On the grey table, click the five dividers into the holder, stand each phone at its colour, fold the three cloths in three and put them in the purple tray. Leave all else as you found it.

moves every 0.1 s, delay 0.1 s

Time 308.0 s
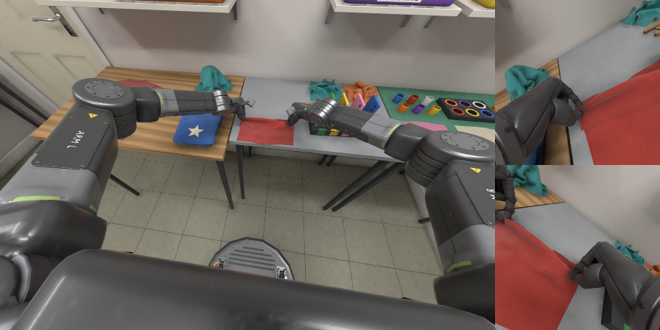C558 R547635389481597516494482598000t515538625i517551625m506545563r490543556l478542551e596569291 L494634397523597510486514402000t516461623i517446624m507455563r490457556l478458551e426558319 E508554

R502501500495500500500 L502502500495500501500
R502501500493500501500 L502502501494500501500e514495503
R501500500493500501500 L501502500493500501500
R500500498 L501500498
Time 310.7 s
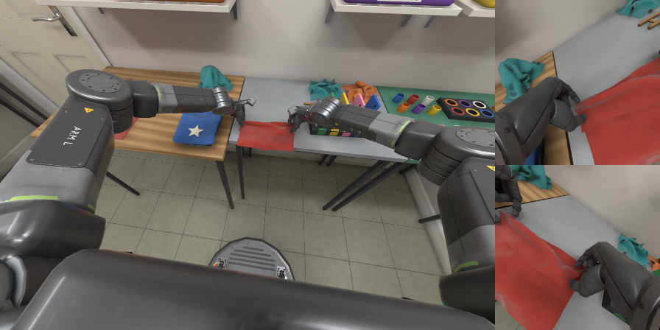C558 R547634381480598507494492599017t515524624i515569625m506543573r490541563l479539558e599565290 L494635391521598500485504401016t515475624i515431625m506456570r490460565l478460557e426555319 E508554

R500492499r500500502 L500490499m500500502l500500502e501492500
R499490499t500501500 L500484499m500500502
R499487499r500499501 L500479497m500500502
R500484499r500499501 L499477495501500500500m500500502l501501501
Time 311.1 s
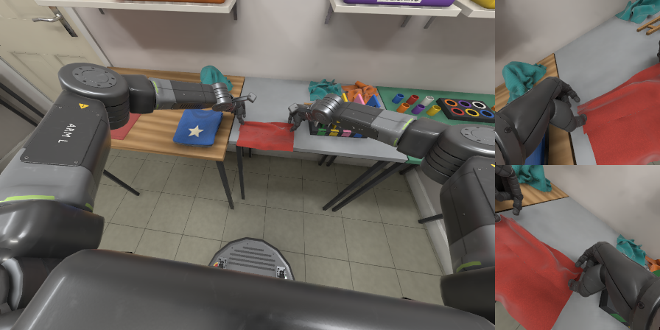C558 R546632382480598507494492599017t515524624i515569625m506543574r490541565l479539560e599564290 L494630391521598501485504401017t515475624i515430625m506456572r490460566l478460559e426552319 E508554

R500481498 L498478488504500499500
R500481495 L497482480507500499500m500500501
R501482492501501500500 L496487471510500498500
R502485490502502500500 L496490466513500497500e470507489
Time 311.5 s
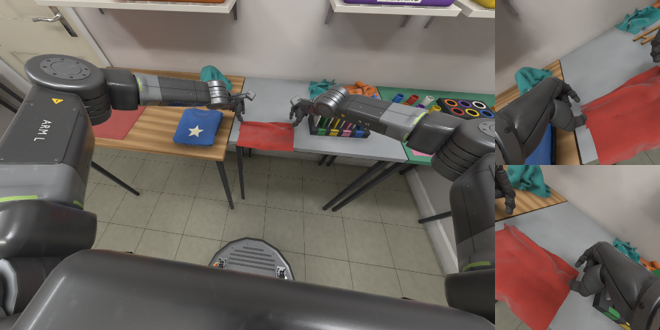C558 R547624380480598507494492599017t515525624i515569625m506543574r490540566l479539560e601560290 L493622386522597508486511402017t515475624i515430625m506457574r490460566l479461559e419547317 E508554

R503487487502502499500 L496493464514501497500
R504488484503501499500 L497494464513501497500
R504490482503501499500 L497496464513500498500
R505491481503502499500 L497498464514500498500e483520489
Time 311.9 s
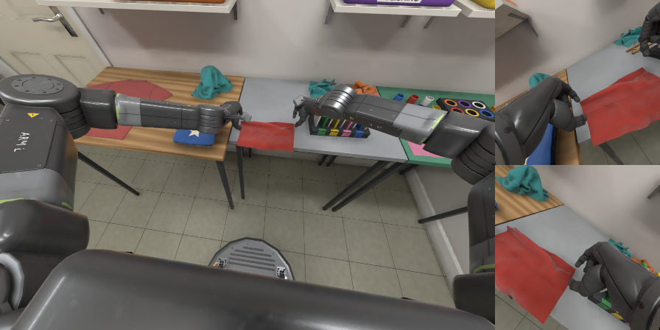C558 R549619374482598512497487599017t515525624i515569625m506543574r490540566l479539560e608558285 L492619369527592529486534407017t515475624i515430625m506457574r490460566l479461559e404554311 E508554

R505490482503502499500 L497501464514500498500e486521490
R505491482503502499500 L497503464514500498500e490522491
R504492483503502499500 L497503467513500498500e493521492
R503492484503501499500 L498502470512501498500e495519493
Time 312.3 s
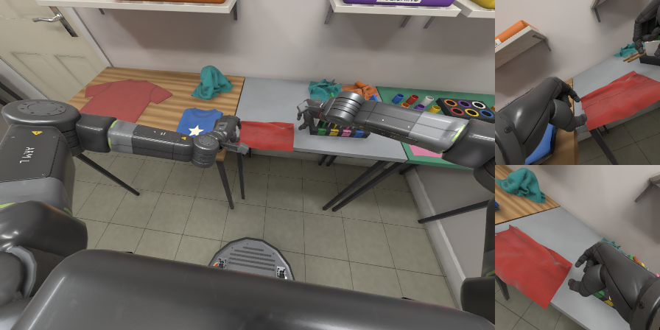C558 R550615368484597517499483599017t515525624i515569625m506543574r490540566l479539560e613557281 L490619357529584546488551415017t515475624i515430625m506457574r490460566l479461559e400561308 E508554

R503494487502501499500 L498502476509500499500e497516495
R502495491 L499502482507500499500e499512497
R501496495 L500500491
R500498498500500500500 L500500496
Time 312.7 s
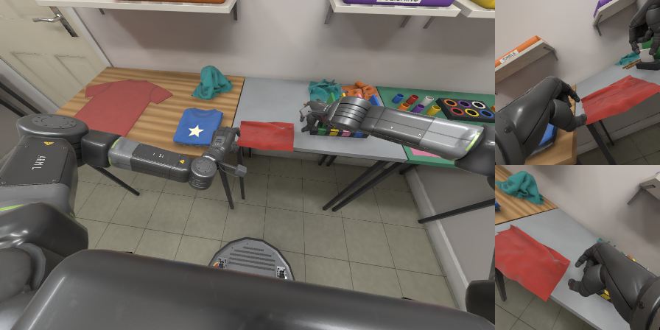C558 R552613364485597519500480598017t515525624i515569625m506543574r490540566l479539560e616557277 L490619349531577556489561422017t515475624i515430625m506457574r490460566l479461559e399568306 E508554

R500499499
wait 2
L499499499501500500500
hold
R498499498500501502500
